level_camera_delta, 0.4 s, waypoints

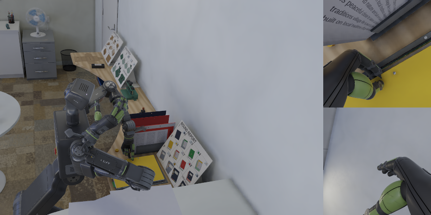R -144 606 1070, 4 -56 83, 90 -34 -27, 96, tips 15 -12 123, 21 106 124, 4 106 125, -13 107 122, -28 104 102. L -53 1276 1530, 27 70 -66, 29 -71 -64, 0, tips 15 -42 123, 24 -55 125, 7 -54 125, -10 -43 56, -22 -42 51. Base. Camera 2117, 5 50 87, 99 -10 0

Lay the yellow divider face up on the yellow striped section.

R500500500500500500500 L500500500501500500507t500505500i500495500m500495500r500500500l500500500 B500500500
